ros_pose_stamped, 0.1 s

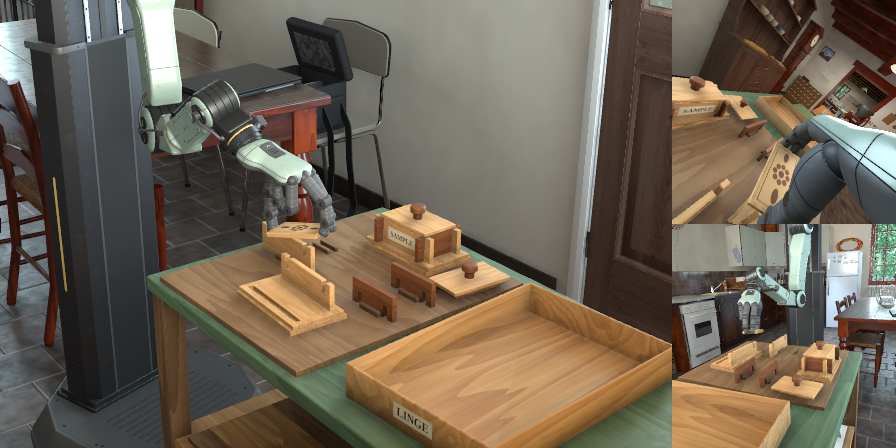R 597 -151 140, 22 -1 -98, 97 7 21, 103, tips 19 -4 148, 31 118 150, 8 118 150, -14 51 67. Base. Camera 1750 -1532 913, -56 73 -39, 79 61 0
pose: {position: {x: 0.5971, y: -0.1508, z: 0.1400}, orientation: {x: 0.679, y: 0.726, z: 0.070, w: 0.083}}
gripper: {position: 0.1031}
thumb: {thumb_x: 0.0192, thumb_y: -0.0040, thumb_z: 0.1484}
index: {index_x: 0.0308, index_y: 0.1181, index_z: 0.1501}
middle: {middle_x: 0.0079, middle_y: 0.1183, middle_z: 0.1498}
ring: {ring_x: -0.0142, ring_y: 0.0509, ring_z: 0.0674}
base: {forward: 0.0000, left: 0.0000, turn_left: 0.000}

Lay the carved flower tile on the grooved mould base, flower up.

pose: {position: {x: 0.6132, y: -0.1902, z: 0.1316}, orientation: {x: 0.752, y: 0.656, z: 0.042, w: 0.047}}
gripper: {position: 0.0882}
thumb: {thumb_x: 0.0193, thumb_y: 0.0077, thumb_z: 0.1504}
index: {index_x: 0.0300, index_y: 0.1126, index_z: 0.1511}
middle: {middle_x: 0.0079, middle_y: 0.1129, middle_z: 0.1500}
ring: {ring_x: -0.0142, ring_y: 0.0509, ring_z: 0.0673}
